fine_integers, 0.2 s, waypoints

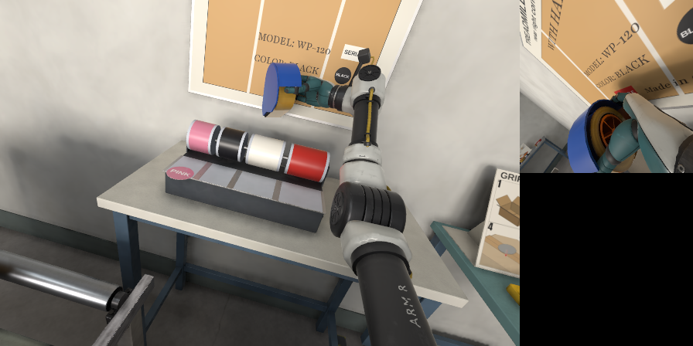R 673 -579 302, 62 77 -15, 78 -62 6, 96, tips 16 -22 117, 21 111 119, 3 114 120, -13 119 113, -28 112 97. Base. Head -42 16. Camera 207 -69 384, 61 -64 -47, -64 -74 19
67306,-57935,30219,-18195,-9468,-16142,9600,1591,-2218,11744,2080,11094,11909,329,11376,12016,-1329,11944,11339,-2799,11157,9715,0,0,0,-7343,2798

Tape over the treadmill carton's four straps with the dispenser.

67348,-57925,30260,-18279,-9485,-16060,9600,1482,-79,12446,1980,9094,12409,629,9876,12216,-1129,11044,11739,-2795,11163,9746,2639,-2705,2252,-7520,2798
